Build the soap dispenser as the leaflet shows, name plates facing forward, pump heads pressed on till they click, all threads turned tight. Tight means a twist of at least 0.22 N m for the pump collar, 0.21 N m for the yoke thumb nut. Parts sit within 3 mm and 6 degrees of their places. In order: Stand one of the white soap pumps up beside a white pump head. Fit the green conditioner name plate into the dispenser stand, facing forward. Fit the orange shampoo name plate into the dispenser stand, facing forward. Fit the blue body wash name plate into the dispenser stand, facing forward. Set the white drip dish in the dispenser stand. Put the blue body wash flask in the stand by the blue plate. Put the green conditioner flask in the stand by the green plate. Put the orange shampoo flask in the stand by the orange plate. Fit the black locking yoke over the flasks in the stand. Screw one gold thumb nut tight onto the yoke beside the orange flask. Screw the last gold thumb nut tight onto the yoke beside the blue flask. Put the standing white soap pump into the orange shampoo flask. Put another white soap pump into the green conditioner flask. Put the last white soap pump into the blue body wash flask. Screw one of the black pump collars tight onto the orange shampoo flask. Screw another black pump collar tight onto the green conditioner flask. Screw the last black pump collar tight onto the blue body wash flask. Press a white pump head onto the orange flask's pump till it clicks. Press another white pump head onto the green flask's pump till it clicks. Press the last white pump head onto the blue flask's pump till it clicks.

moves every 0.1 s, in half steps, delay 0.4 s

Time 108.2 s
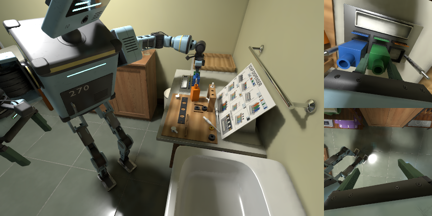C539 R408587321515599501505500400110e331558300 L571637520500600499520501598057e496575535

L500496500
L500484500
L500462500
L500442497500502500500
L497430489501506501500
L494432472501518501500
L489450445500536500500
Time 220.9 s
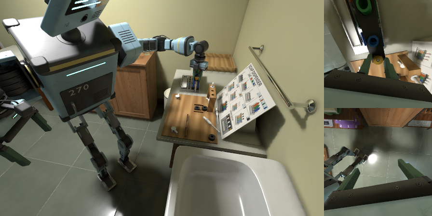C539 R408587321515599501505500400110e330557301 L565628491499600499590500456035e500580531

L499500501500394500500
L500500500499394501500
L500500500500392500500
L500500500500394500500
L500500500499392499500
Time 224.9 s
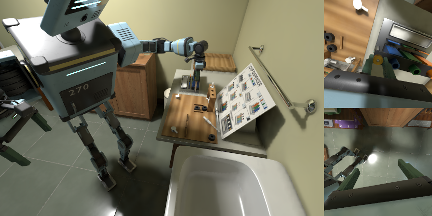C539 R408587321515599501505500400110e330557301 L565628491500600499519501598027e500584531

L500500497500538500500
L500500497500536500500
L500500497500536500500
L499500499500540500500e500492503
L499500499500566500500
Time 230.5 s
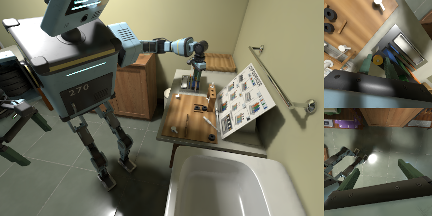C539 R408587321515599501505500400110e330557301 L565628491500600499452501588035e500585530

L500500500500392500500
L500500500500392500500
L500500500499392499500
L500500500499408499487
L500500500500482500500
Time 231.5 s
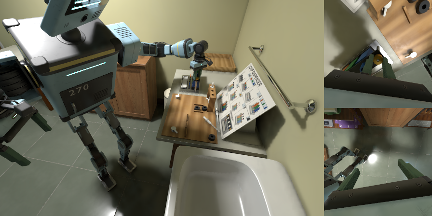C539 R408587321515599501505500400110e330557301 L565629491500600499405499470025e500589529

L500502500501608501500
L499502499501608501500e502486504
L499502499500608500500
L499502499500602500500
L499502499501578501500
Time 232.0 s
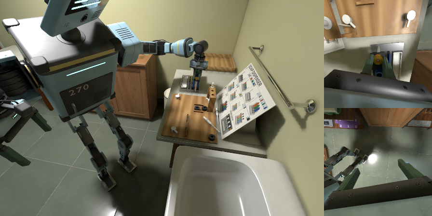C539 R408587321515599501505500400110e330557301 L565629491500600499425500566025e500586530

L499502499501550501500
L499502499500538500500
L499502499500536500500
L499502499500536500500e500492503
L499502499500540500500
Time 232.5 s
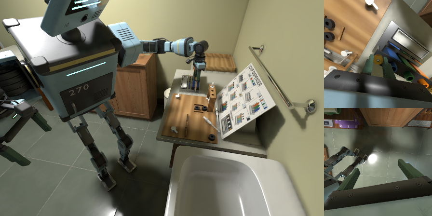C539 R408587321515599501505500400110e330557301 L565629491499600499495501600025e500584530

L499502499501566501500
L499502499501592501500
L499502499500604500500
L499502499500602500500
L499502499500580500500
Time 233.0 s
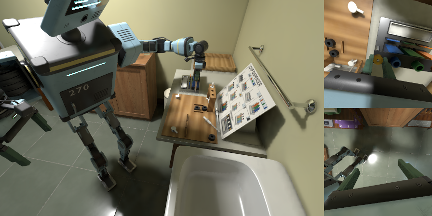C539 R408587321515599501505500400110e330557301 L565629491500600499538501592025e500582531

L499502499500552500500
L499502499500538500500e500490503
L499502499500536500500
L499502499500536500500
L499502499500540500500
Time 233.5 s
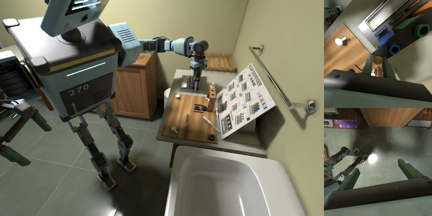C539 R408587321515599501505500400110e330557301 L565629491499600499592501538025e500582531

L499502499501566499500
L499502499501592499500
L499502499501606501500
L499502499501604501500
L499502499500578500500
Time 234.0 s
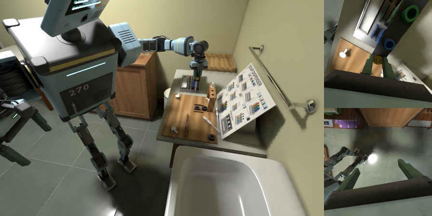C539 R408587321515599501505500400110e330557301 L565629491500600499600500496025e500580531

L499502499500552500500
L499502499500538500500
L499502499500536500500
L499502499500536500500
L499502499500540500500e503492500
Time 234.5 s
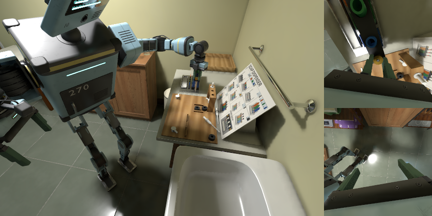C539 R408587321515599501505500400110e330557301 L565629491500600499567500426025e500580531

L499502499500564500500
L500502497500588500500
L500502497500576500500
L500502497500550500500
L500502497500538500500
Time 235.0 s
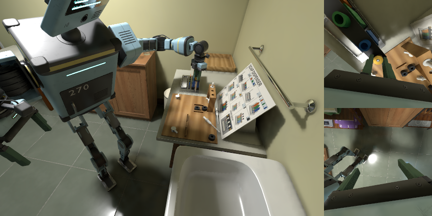C539 R408586321515599501505500400110e330557301 L565629491500600499530499405025e500579532

L500502497500536500500
L500502497500536500500
L500502497500534500500
L500502497500520500500
L500502497500506500500
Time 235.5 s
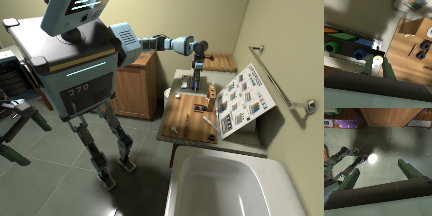C539 R408587321515599501505500400110e330557301 L565629491500600499479499402025e500579532

hold
hold
L500500500500500500500
hold
hold
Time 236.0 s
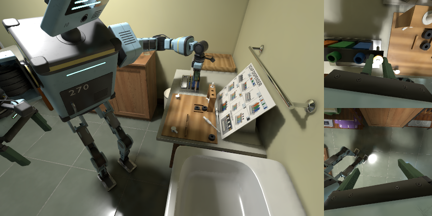C539 R408587321515599501505500400110e330557301 L565629491500600499463499407025e500579532

hold
L500502497500454500510
L500502497500408500500
L500502497500392500500
L500500500500392500500
L500500500499390499500
L500500500497392500500e500500500
L500500500499392501500
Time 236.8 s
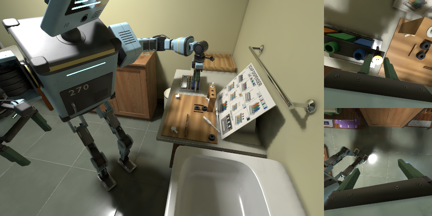C539 R408587321515599501505500400110e330557301 L565629491500600500506500400035e500580531

L500500500500392500500
L500500500500392500500
L499500501500392500500
L501500501500390500500
L501500501500392500500e500500500
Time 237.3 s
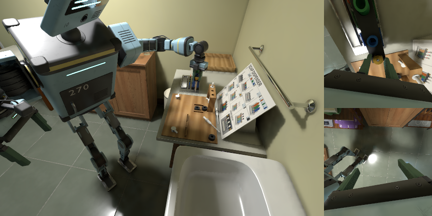C539 R408587321515599501505500400110e330557301 L565629491500600499588500453035e500581531

L500500500499392499500
L500500500499392499500
L500500500499392501500
L500500500499390501500
L500500500500392500500
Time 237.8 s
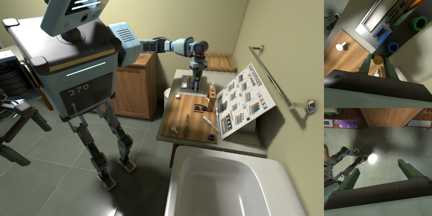C539 R408587321515599501505500400110e330557301 L565629491500600500586500551035e500582531

L500500500499392499500
L500500500499392499500e499506499
L500500500500394500500
L501500501500392500500
L501500501499392499500
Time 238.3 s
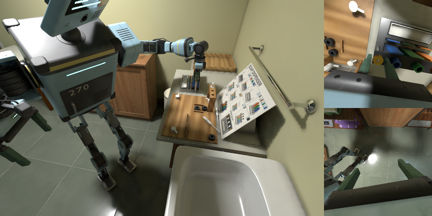C539 R408587321515599501505500400110e330557301 L565629491499600500501500600035e500586530

L500498500499392499500
L499498501497392500500e500510497
L500500500497390500500
L500500500500392500500
L500500500500392500500
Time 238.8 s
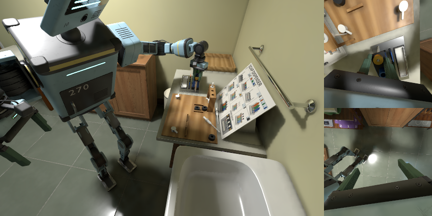C539 R408587321515599501505500400110e330557301 L565629491500600500415500553035e500589529

L500500500500406500487
L500500500500484500500
L500500500500564500500e498472514
L500502500500602500500
L500502500500604500500e502472510
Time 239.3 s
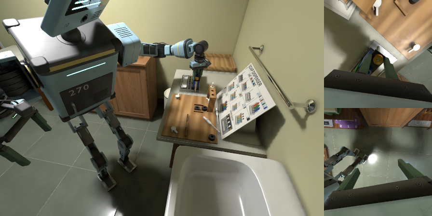C539 R408587321515599501505500400110e330557301 L565629491499600499410499456035e500592527

L500502500500578500500
L500502500501552499500
L500502500501538499500
L500502500500536500500
L499502499501536501500
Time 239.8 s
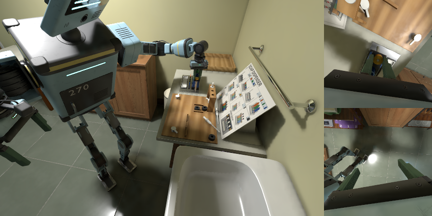C539 R408587321515599501505500400110e330557301 L565629491499600499401500515025e500586530

L499502499501540501500
L499502499500566500500
L499502499500594500500
L499502499501606501500
L499502499501608501500
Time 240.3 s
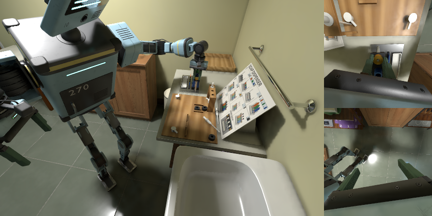C539 R408587321515599501505500400110e330557301 L565629491500600500414500551025e500586530

L499502499501608501500e502484504
L499502499501602501500
L499502499501578501500
L499502499501552501500
L499502499500540500500
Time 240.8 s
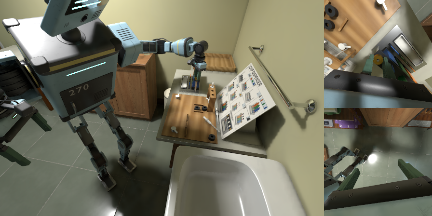C539 R408587321515599501505500400110e330557301 L565629491500600499486501599025e500583531

L499502499500536500500
L499502499500536500500
L499502499500540500500
L499502499501566501500
L499502499501592501500
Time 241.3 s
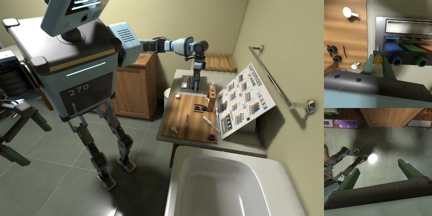C539 R408587321515599501505500400110e330557301 L565629491500600499544501590025e500582531

L499502499500604500500e500490503
L499502499500608500500
L499502499500610500500
L499502499500610500500
L499504499501608499500
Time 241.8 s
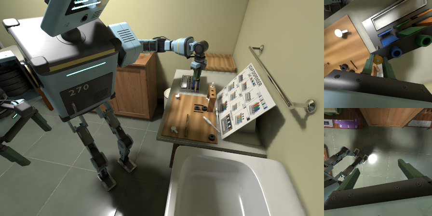C539 R408587321515599501505500400110e330557301 L565629491499600499588501548025e500581531

L499504499501608499500
L499504499500606500500e501490501
L500504497501608501500
L500504497501610501500
L500504497500604500500
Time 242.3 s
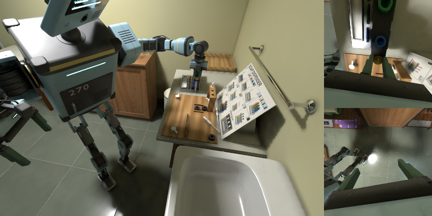C539 R408587321515599501505500400110e330557301 L565629491500600499586500449025e500580531

L500504497500578500500
L500504497500552500500
L500504497499538501500
L500504497499536501500
L500504497500536500500
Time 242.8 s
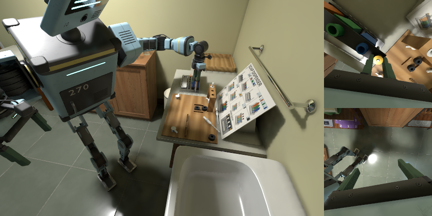C539 R408587321515599501505500400110e330557301 L565629491500600500506500400025e500578532

L500504497500534500500
L500502497500520500500
hold
hold
L500500500500500500500
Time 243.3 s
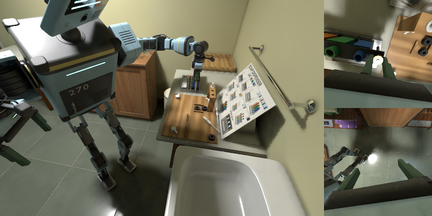C539 R408587321515599501505500400110e330557301 L565629491500600500470500405025e500578532

hold
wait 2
L500502497500454500510
L500502497499410501500
L500502497499396499500
L500500500500392500500
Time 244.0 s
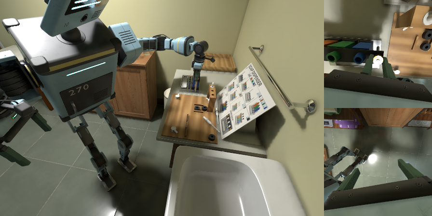C539 R408587321515599501505500400110e330557301 L565629491500600500464500407025e500578532

L500500500500392500500
L500500500500392500500e500500500
L500500500500394500500
L500500500499394499500
L500500500499394499500
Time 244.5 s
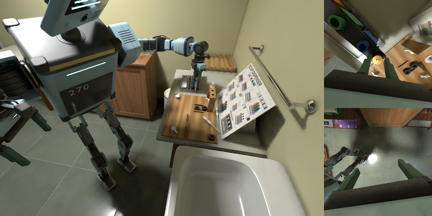C539 R408587321515599501505500400110e330557301 L565629491499600500554500416035e500580531

L499500501499394501500
L501500501499392501500e501500499
L501500501500392500500
L500500500500394500500
L500500500500392500500
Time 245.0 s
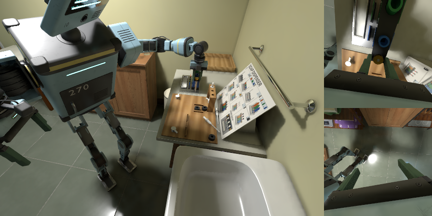C539 R408587321515599501505500400110e330557301 L565629491499600499600501501035e500582531

L500500500500392500500
L500500500500394500500
L500500500499394499500e497508500
L500500500499392499500
L499500501499392501500
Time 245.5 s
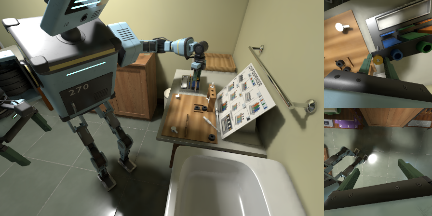C539 R408587321515599501505500400110e330557301 L565629491499600500552501586035e500584530

L500500500499408501487
L500500500500482500500
L500500500501564499500
L500500500500602500500e500484506
L500500500500608500500
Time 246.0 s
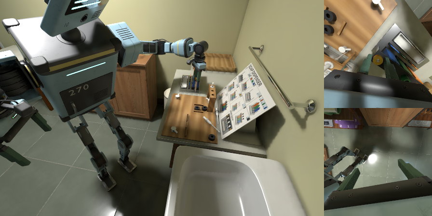C539 R408586321515599501505500400110e330557301 L565629491499600499459500591031e500586530

L500500500500606500500
L501500499500608500500
L501500499501608499500
L500500497501602499500
L500500497501578499500
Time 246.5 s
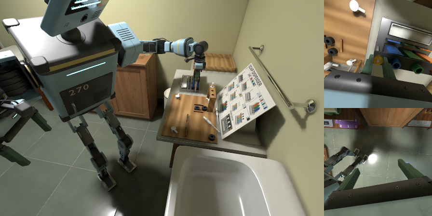C539 R408587321515599501505500400110e330557301 L565629491499600499538501592025e500584530

L500500497500550500500
L500500497500538500500
L500500497500536500500e501490501
L500500497500536500500
L500500497500540500500
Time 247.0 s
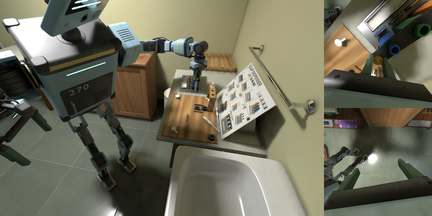C539 R408586321515599501505500400110e330557301 L565629491500600499593501537025e500583531

L500500497500566500500
L500500497500586500500
L500500497500574500500
L500500497500550500500
L500500497500538500500
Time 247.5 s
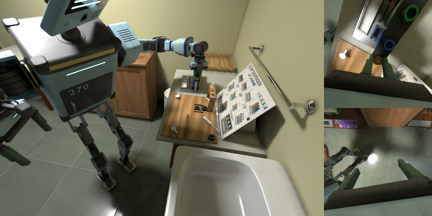C539 R408587321515599501505500400110e330557301 L565629491500600499600500494025e500581531

L500500497500536500500
L500500497500536500500
L498500496500540500500
L498500496500566500500
L498500496500592500500e500490503
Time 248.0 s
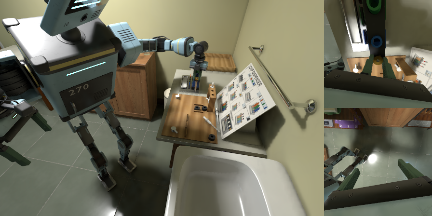C539 R408587321515599501505500400110e330557301 L565629491499600499584500446025e500581531

L497500497500604500500
L497500497501608499500
L497502497503608500500
L497502497501602501500
L497500497500564500500
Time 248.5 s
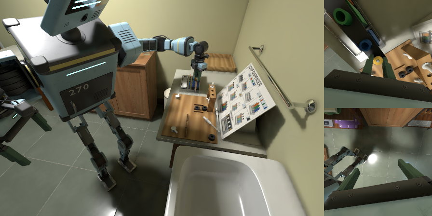C539 R408587321515599501505500400110e330557301 L565629491500600499531499405025e500579532

L501500499500480500500
hold
L500500500500486500500
hold
hold
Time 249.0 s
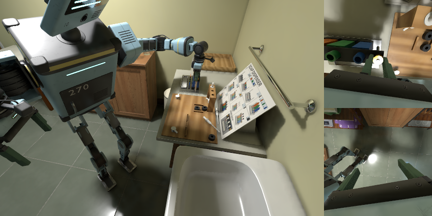C539 R408586321515599501505500400110e330557301 L565629491500600500476500403026e500579532

L499500499500456500510
L499500499499412499500
L500500500499394499500
L501500501500402500500e500500500
L501500501500438500500
hold
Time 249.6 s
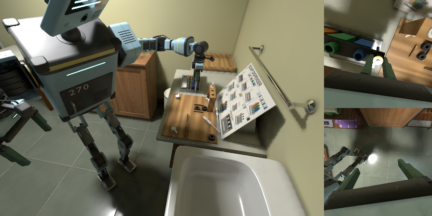C539 R408587321515599501505500400110e330557301 L565629491500600500504500400036e500580531

L500500500500496500500
L500500500500500500480
hold
hold
hold
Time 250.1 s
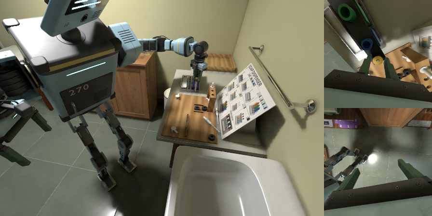C539 R408587321515599501505500400110e330557301 L565629491500600500558500419035e500580531

hold
hold
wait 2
L500500500500502500500
L500500500500508500500
L500500500500516500500
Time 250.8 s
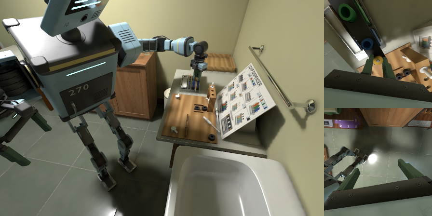C539 R408587321515599501505500400110e330557301 L565629491500600500558500418025e500580531

L500500500500522500500
L500500500500522500500
L500500500500514500500
hold
hold
L500500500500504500511
